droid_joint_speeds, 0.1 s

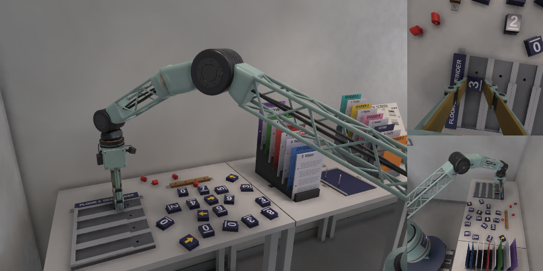R joints -25 61 58 0 61 130, 956 433 44, 0 0 -100, -97 26 0, 53. Torso joints 16. Base. Camera -17 749 639, 75 -58 -31, -61 -79 0

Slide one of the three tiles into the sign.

[0.00, 0.00, 0.00, 0.00, 0.00, 0.00, 0.67, 0.000, 0.000, 0.000, 0.00]
